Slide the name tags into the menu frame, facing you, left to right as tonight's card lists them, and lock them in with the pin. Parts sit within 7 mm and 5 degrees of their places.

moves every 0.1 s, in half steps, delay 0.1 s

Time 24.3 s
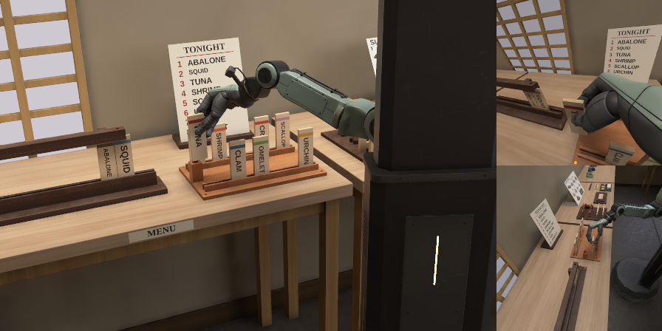C523 R461643672438576480464495593004t520544648i527567650m505567650r484561645e578622603

R405500520
R405502518
R405506516
R409514515
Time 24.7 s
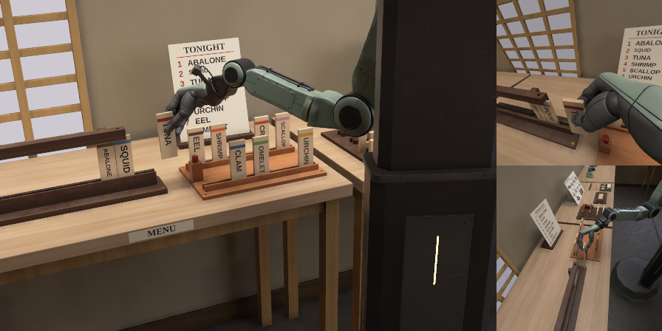C523 R440643676438576479463496593004t520544648i527567650m505567650r484561645e562617613

R428532508
R454542500
R480532498
R496514498
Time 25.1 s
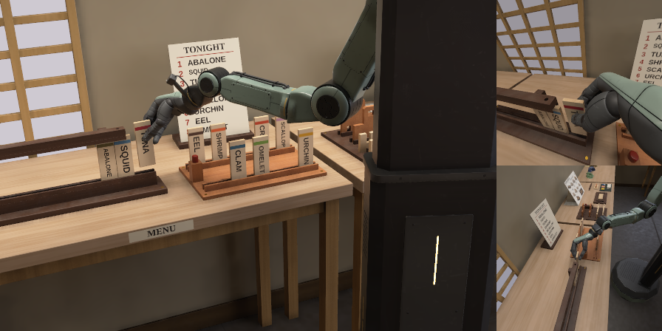C523 R426650678438576479463496593004t520544648i527567650m505567650r484561645e550612618

R502504500
hold
R500502500502500500500
hold
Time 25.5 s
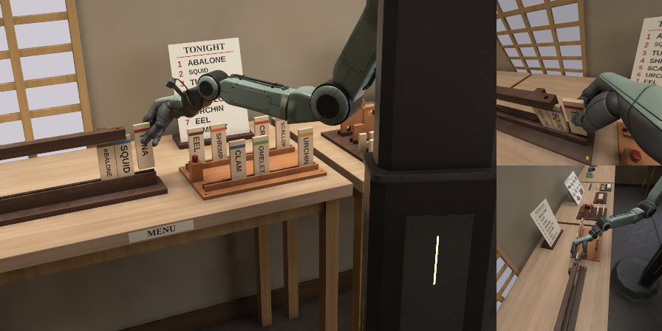C523 R426651678438576480464495593004t520544648i527567650m505567650r484561645e549612618

hold
R504502500500504502500
R506506498500506504500
R504514498500504504500
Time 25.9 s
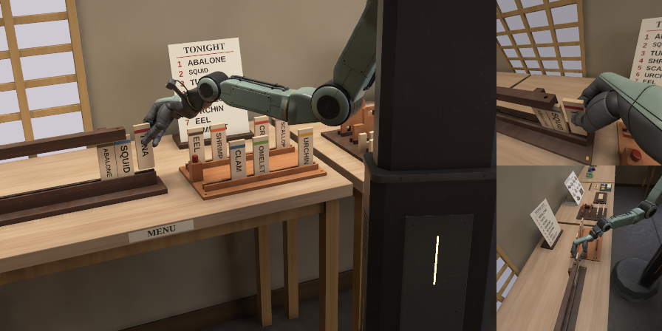C523 R426651678437575481465494594004t520544648i527567650m505567650r484561645e549612618

R500518500
R498522498
R496520498
R492514497
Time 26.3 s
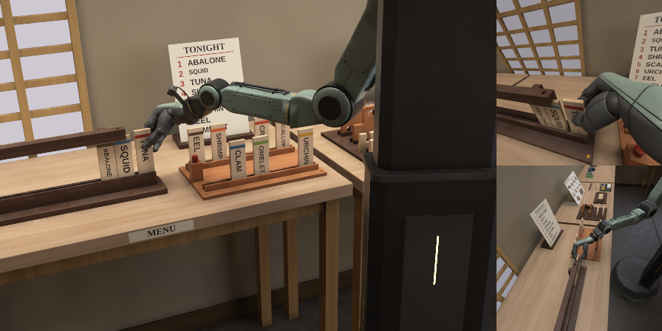C523 R426655677436574482466493594004t520544648i527567650m505567650r484561645e550612617

R485506493
R475500490
R467500487
R463500485
